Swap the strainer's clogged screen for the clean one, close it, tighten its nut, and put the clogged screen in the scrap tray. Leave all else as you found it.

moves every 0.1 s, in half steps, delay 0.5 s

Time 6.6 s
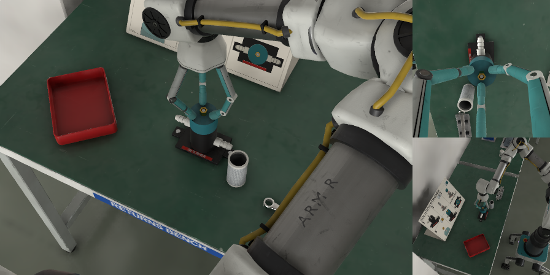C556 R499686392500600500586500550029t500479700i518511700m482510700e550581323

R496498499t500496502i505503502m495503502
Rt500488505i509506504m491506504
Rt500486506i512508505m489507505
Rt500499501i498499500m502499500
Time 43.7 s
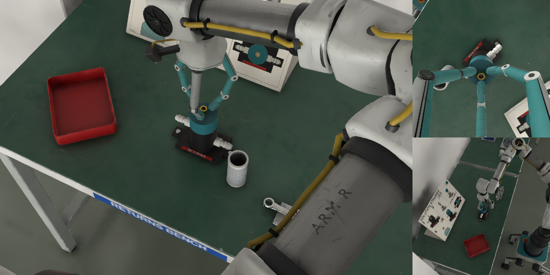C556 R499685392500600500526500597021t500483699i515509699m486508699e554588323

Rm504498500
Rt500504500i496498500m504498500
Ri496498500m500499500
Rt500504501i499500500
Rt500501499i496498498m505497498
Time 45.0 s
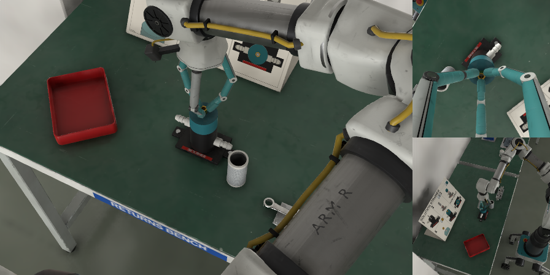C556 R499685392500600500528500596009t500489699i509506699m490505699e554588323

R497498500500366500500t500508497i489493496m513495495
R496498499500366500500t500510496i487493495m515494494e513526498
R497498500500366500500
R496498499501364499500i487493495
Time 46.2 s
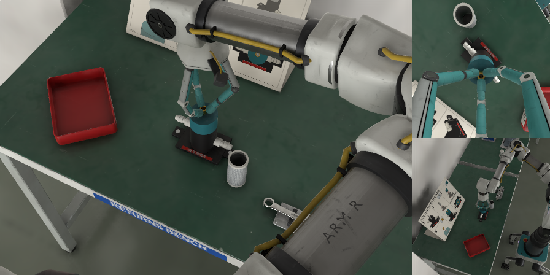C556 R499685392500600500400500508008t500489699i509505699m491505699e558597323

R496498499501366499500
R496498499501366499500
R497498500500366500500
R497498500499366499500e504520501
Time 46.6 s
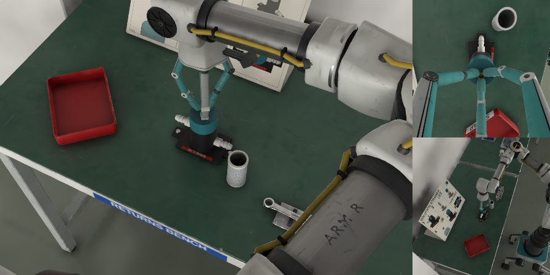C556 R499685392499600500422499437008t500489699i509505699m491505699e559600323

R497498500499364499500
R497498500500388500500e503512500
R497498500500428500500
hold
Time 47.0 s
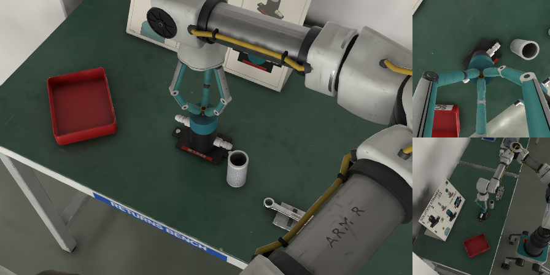C556 R499685392500600500497500400008t500490698i510505699m491506699e560604324

hold
hold
hold
R497498500500502500500t500507498i490494496m510494496
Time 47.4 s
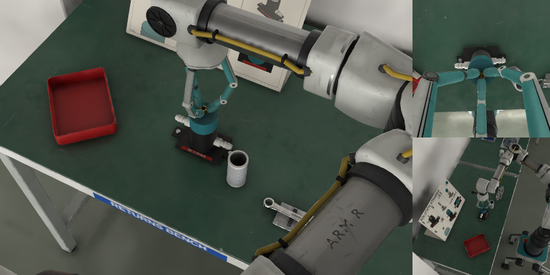C556 R499685392500600500557500418008t500490698i509505699m491506699e560606324

R497498500500508500500t500502499i497498499m503498499
R499498499500528500500t500499500i501500500m499500500
R499498499500552500500t500499500i501501500m499501500
R497498497500586500500t500498500i501501500m499501500e501490496
R496498499500612500500t500498500i502501500m498501500
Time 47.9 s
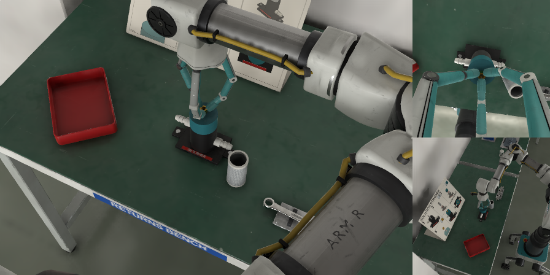C556 R499685392500600500569500427008t500490698i509505699m491506699e560606324

R496498499500630500500t500497500i502502500m498501500e499480496
R496498499500636500500i502501500
R497498500501638499500
R499498499501640499500t500499500i501501500m499500500e496482499
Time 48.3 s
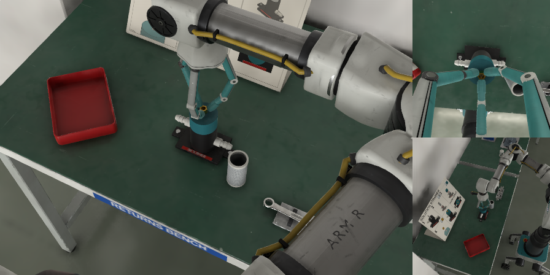C556 R499685392500600500559500419011t500489699i511506700m489507700e560606324

R499498499500640500500i501501500m498500500
R497496500500640500500t500499501
R499498499500640500500t500499501e497482497
R497498500500640500500
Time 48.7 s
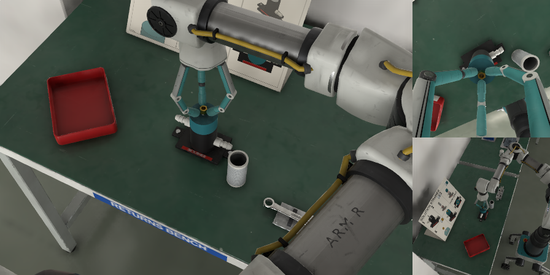C556 R499685392499600500496500400017t500485699i513508700m487508700e560604324

R497498500500642500500t500499500e496478499
R497498497500640500500
R499498499500640500500
R497498497500640500500e496480496
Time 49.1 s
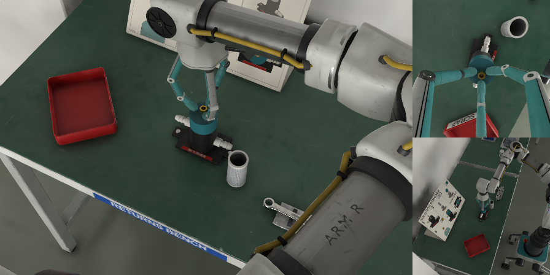C556 R499685392500600500427500432020t500484699i514509700m486508700e559601323

R497498500500640500500
R497496500500640500500e489468497
R497498500500640500500
R497498500501640499500
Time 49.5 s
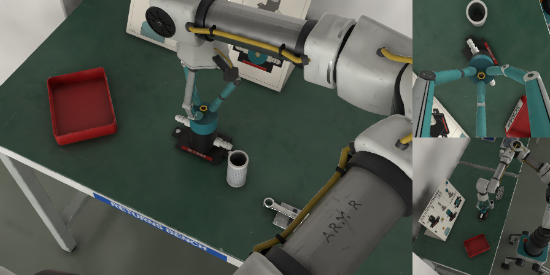C556 R499685392500600500400500505021t500483700i514509700m485508700e558597323

R499498499501640499500e489476500
R497498500501634499500
R497498497500598500500
hold
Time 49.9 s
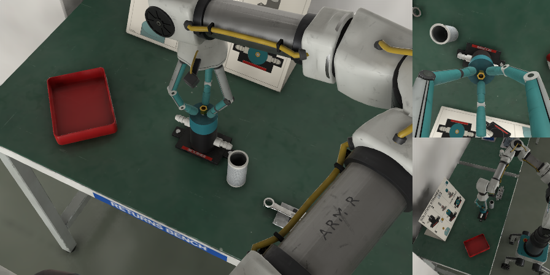C556 R499685392500600500433500574021t500483700i514509700m485508700e557594323

hold
hold
hold
hold
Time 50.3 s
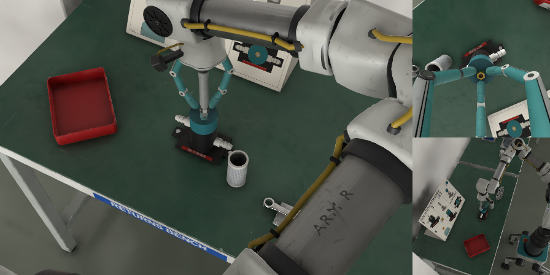C556 R499685392501600500505500600021t500483700i514509700m485508700e554589323

Rt500505500i496497500m505498500
hold
Rt500505500i496497500m505498500
Rt500505500i495497500m505497500
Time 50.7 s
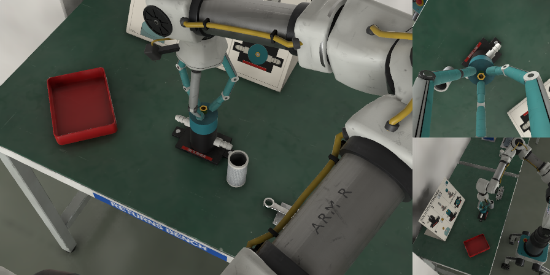C556 R499685392500600500528500596021t500483700i514509700m485508700e554588323

Rt500505500i495497500m501499500
Rt500502499i497498499m503498499
Rt500506497i492495496m509495496
Rt500508497i490494495m512493495
R497498500500476500500t500508497m511494495
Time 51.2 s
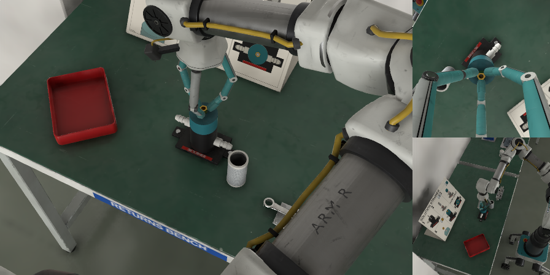C556 R499685392500600500528500596011t500488700i510506700m490506700e554588323

R497496500500434500500m510494496e507512498
R497496500500394500500
R497496500500370500500e514524497
R497496500500362500500
R499496499500360500500t500509497i489494495m513494495e513524498
R497496500500358500500t500510496i487493494m514493494
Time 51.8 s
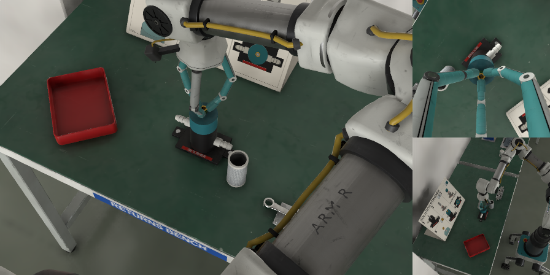C556 R499685392500600500522500597008t500489699i509505700m490506699e554588323

R497496500500358500500t500511496i487492494
R497496500500358500500i486492494e511530503
R497496500500358500500
R497496500501358499500e510522498
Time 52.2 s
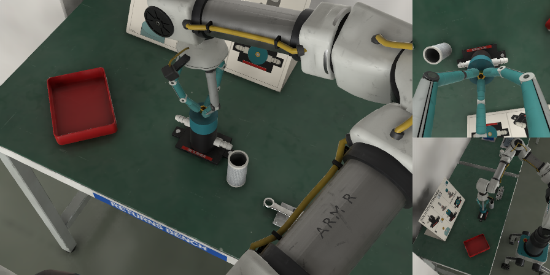C556 R499685392500600500454500589009t500489699i509505700m490505699e556592323

R497496500501358499500
R497496500500358500500e507516498
R497496500499358499500
R497496500500356500500
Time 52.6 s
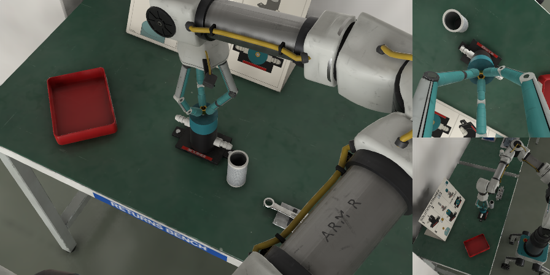C556 R499685392500600500404500529008t500489699i509505699m491505699e558596323

R496496499501356499500e506520500
R497496500500358500500
R496496499501358499500
R496496499500358500500e504520501
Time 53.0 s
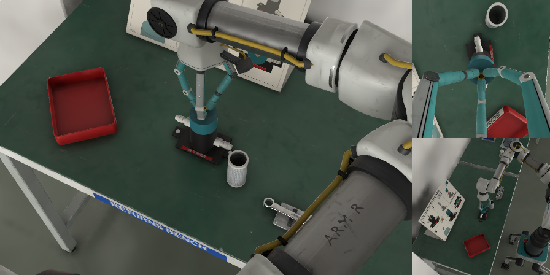C556 R499685392499600500413499451008t500490699i509505699m491506699e559600323

R496496499500358500500
R496496499500382500500
R496496499500424500500
hold
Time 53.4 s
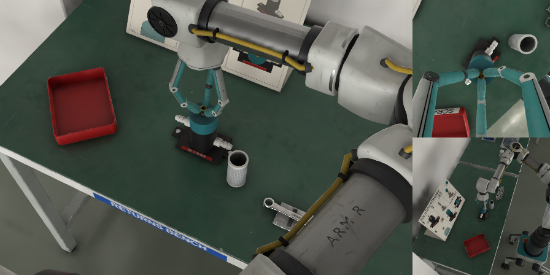C556 R499685392500600500475500403008t500490699i509505699m491506699e560603323

Rt500508497i488493495m511492495
Rt500506498i490494496m509494496
hold
R497496500
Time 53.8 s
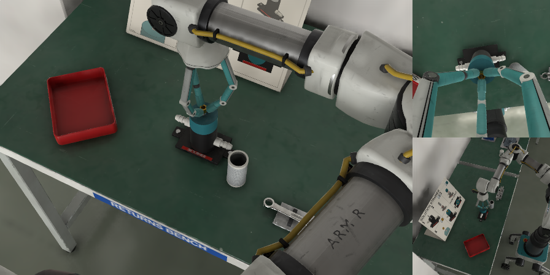C556 R499685392499600500547500412008t500490699i509505699m491506699e560606324

R497484500
R503468500e500480494
R528462499
R559470499500502500500
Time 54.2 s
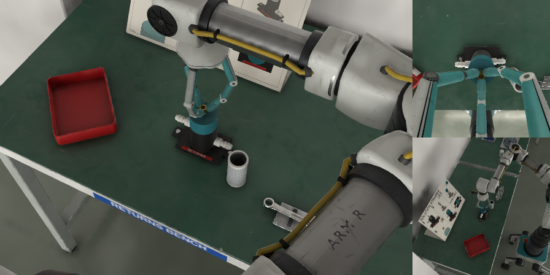C556 R499685392499600500555500416008t500490699i509505699m491506699e560607324

R592494500500506500500
R613520501500512500500
R615552499499514499500e540534455
R605576501500516497500e536542460
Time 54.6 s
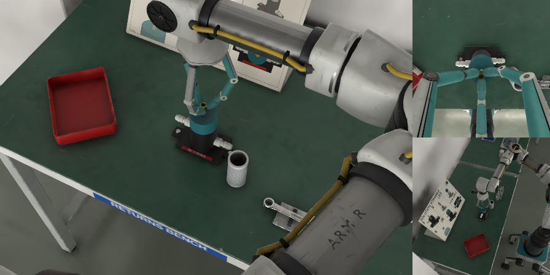C556 R499682392499600500555500416008t500489699i509505699m491506699e560606324

R583596500500516497500e526550473
R561602500501514499500e521552478
R538602498501512499500
R521592498501508499500
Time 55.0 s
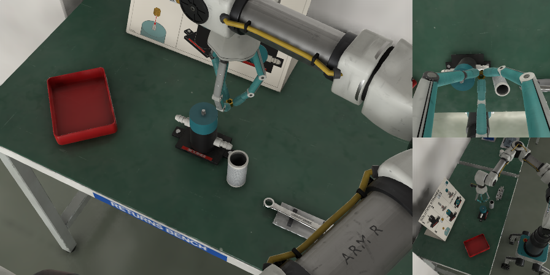C556 R514682392499600500551500414008t500489699i509505699m491506699e565605317

R508580500
R503564500500502500500
R499548499500502500500
R499532499i489495495m509493496
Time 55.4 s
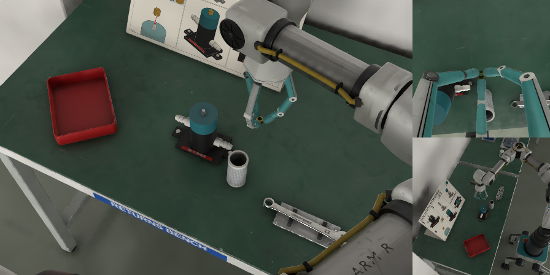C556 R528697393499600499544500410008t500489699i509505699m491506699e570613312

hold
R497506500
hold
hold
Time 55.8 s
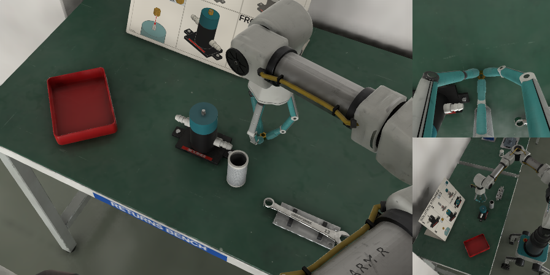C556 R530711392500600499541499409008t500489699i509505699m491506699e571621312

hold
Rt500503499i495497498m505497498
R499496499500498500500t500499500i500500501m500500501
Ri501500500m499500500
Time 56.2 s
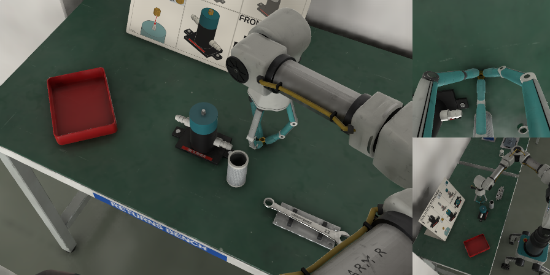C556 R530714393500600499541500409008t500489699i509505699m490505699e571622312

R499494499t500499500i501501500m499501500
R497480500t500498500i502501499m498501499
R496460499501502499500t500497500i502502500m498501500
R493432499501504499500t500491500i507504500m493504500e501464496
R490412499500506500500t500487500i512507500m489507500e500456497
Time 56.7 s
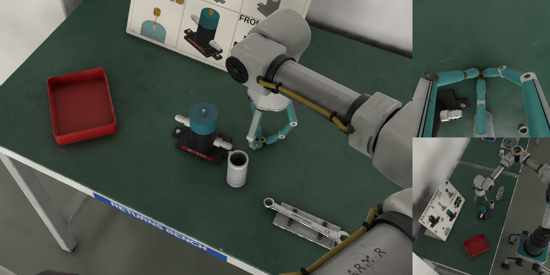C556 R530714393500600500541500409010t500488699i509505699m490506699e571622312

R479394499500510500500t500483500i516509500m485509500e496448502
R466386498500514500500t500483500i516509500m484509500e493444502
R449384498500518500500t500486500i513508500m487508500e485444513
R433392497500520500500e478444520
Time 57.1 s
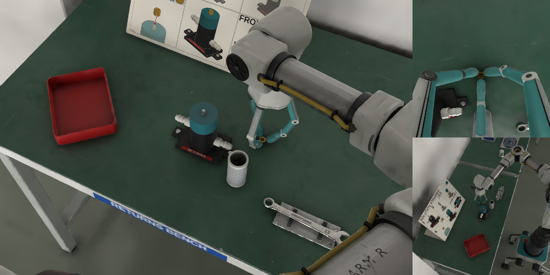C556 R530710393500600500541500409016t500485699i512507699m487507699e571620312

R416408497497520500500
R405426498497518500500
R402446498500516500500
R405466498500512500500
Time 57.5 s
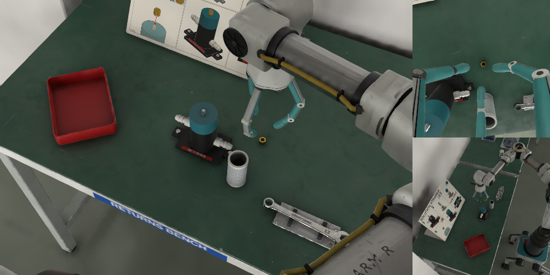C556 R527694393500600500535501406057t500464699i530517699m470517700e570610312

R416486497500508500500e470488535
R429502499500506500500e474496530
R452516498e483502520
R472522498
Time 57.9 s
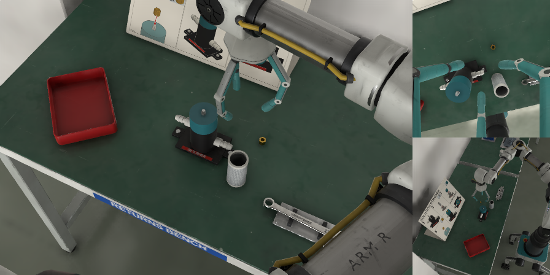C556 R516680392500600500526500403069t500459699i535521699m465521699e566604316

R489518497
hold
R497502500
hold
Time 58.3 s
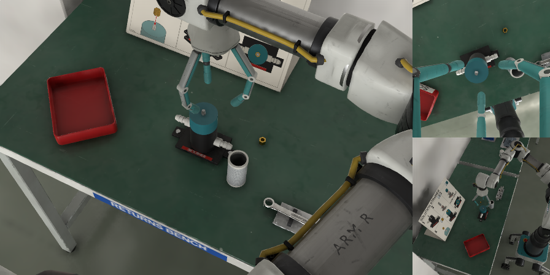C556 R502677392500600500520500402069t500459699i535521699m465521699e561601322

hold
R499518499
R499536499
R497554497
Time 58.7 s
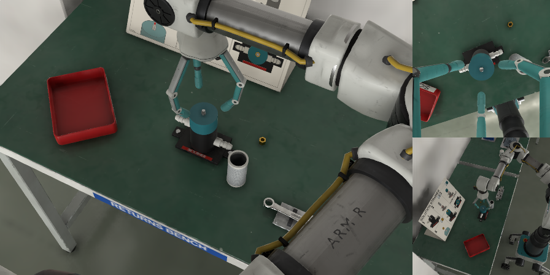C556 R499680392500600500519500402069t500459699i535521699m465521699e560602323

R499556499
R497548497
R497536500
R499522499
hold
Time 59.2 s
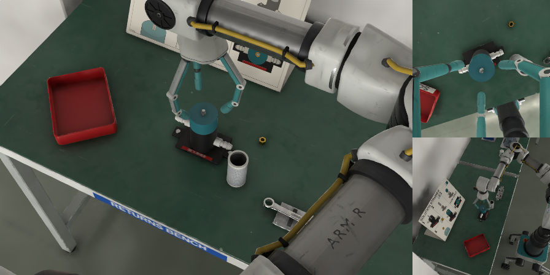C556 R499682392500600500520500402069t500459699i535521699m465521699e560604323

hold
hold
hold
Rt500505500i496497500m504497500
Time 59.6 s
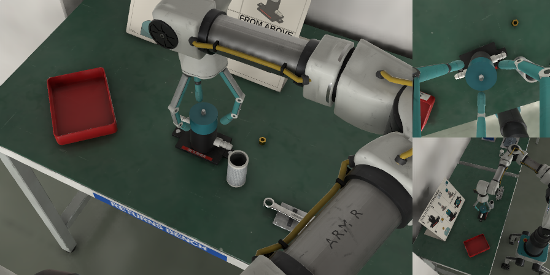C556 R499691392500600500519500402069t500459699i535521699m465521699e560609324

hold
Rm504497500
Rt500504500i496498500m504498500
Rt500504500i496498500m504498500
Rt500504500i496498500m504498500
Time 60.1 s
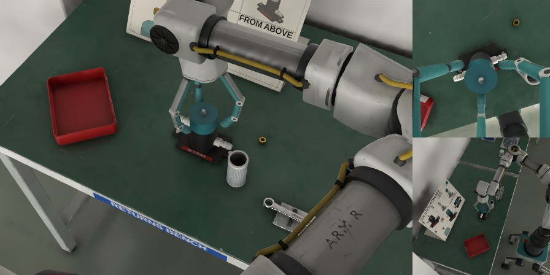C556 R499692392500600500520500402069t500459699i535521699m465521699e560610324

Rt500504500i496498500m504498500
Rt500500501i500500501m501500500
Rt500505499i494496499m507496498
Rt500510497i487492496m514492496
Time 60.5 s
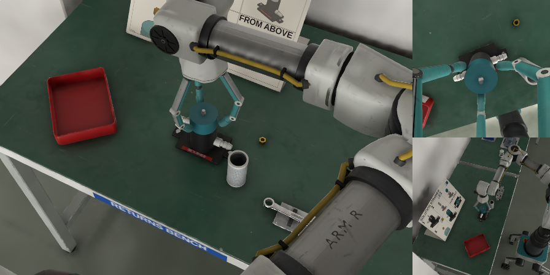C556 R499692392500600500520500402058t500464699i531518699m469518699e560610324

Rt500515496i482489495m518489495
hold
R496490499t500513497e500488497
R496474499e500486497
R497452500e498474496
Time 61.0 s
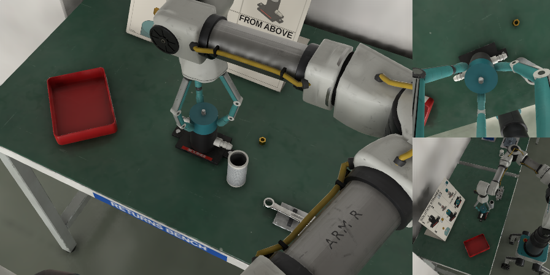C556 R499692392500600500519500402052t500468700i528516700m472516699e560609324

R497428500e498466493
R491422480
R479434444
R466466409
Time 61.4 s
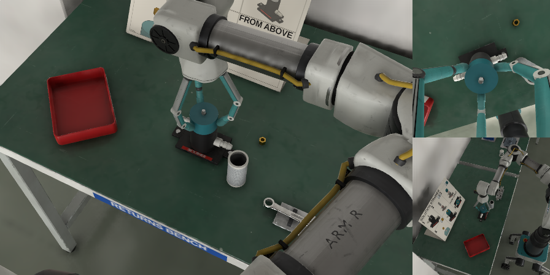C556 R499691392500600500519500402050t500469699i527516699m473516699e560608324

R462502389e530492460
R459534386e526506467
R461562393e524522475
R466582409e520540485
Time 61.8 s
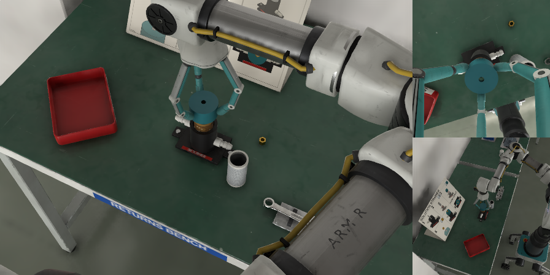C556 R498682391500600500520500402050t500469699i527516699m473516699e560604323

R475596428e518554493
R481598451e511558500
R487594468499500501500
R491580483
